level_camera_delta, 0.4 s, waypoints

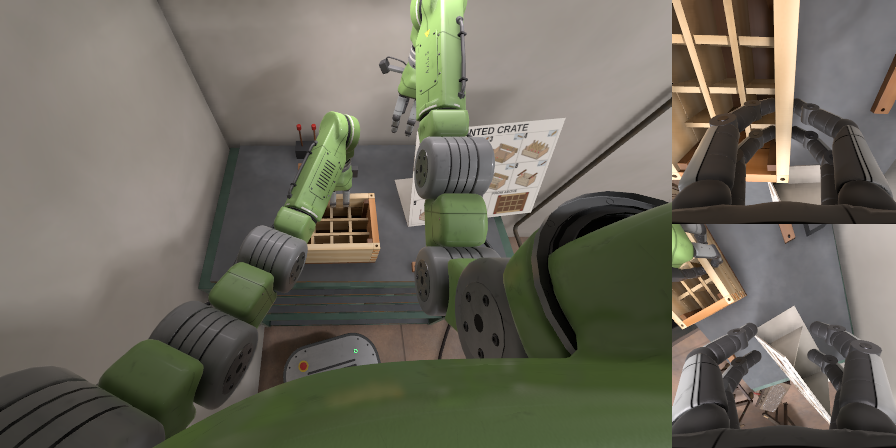R 182 489 568, 0 100 0, 38 0 92, 58, tips 18 -37 147, 18 37 147, -18 37 147, -18 -37 146. L 10 676 452, 1 100 0, -2 0 100, 12, tips 18 14 146, 18 -14 146, -18 -14 146, -18 14 146. Base. Head -15 62. Camera 793, 0 88 47, 100 0 0

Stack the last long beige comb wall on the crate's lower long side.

R500500500500500500501t500500500i500500500m500501500r500500500 L500502500500500502488t500480490i500528485m500528485r500473486 B500500500 E499500
